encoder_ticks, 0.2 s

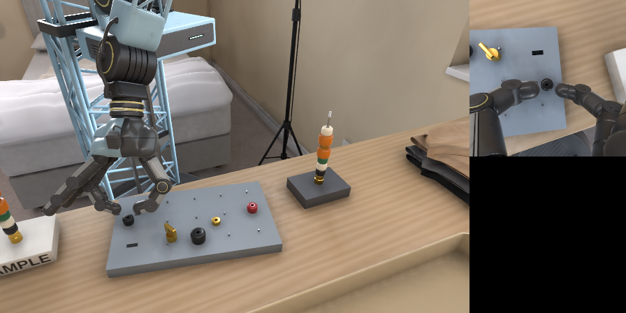R joints -1 45 -37 140 -22 -28 136, 484 -334 47, 31 -40 -86, -72 -69 6, 21, tips 0 -24 158, 30 125 157, 0 21 160, -30 125 157. Torso joints 511. Camera 929 -522 466, -56 61 -56, 75 66 -2
2042,2557,1626,3637,1797,1732,3597,21,0,-24,158,30,125,157,0,21,160,-30,125,157,511

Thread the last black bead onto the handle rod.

2045,2572,1631,3635,1806,1720,3596,18,0,-22,158,30,124,157,0,19,160,-30,126,157,511
